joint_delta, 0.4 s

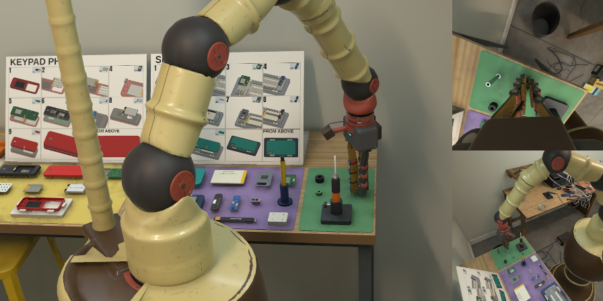R joints -18 32 29 84 0 34 32, 612 185 25, 0 0 -100, -25 -97 0, 5. Torso joints 255. Camera -351 -1052 1021, 39 78 -49, 87 -49 -10

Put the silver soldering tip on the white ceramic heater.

R499469489512500530501495
